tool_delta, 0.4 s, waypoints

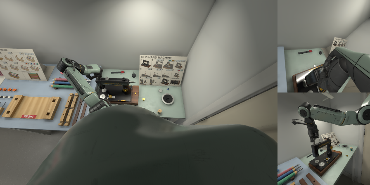R -328 719 518, 0 100 0, 81 0 58, 10, tips 22 35 129, 24 75 131, 8 54 76, -13 52 68. Base. Camera 981, 0 89 46, 100 0 0

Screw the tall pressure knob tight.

R500499500500500426503t500498500i499504500m500499512r500497510 B500500500
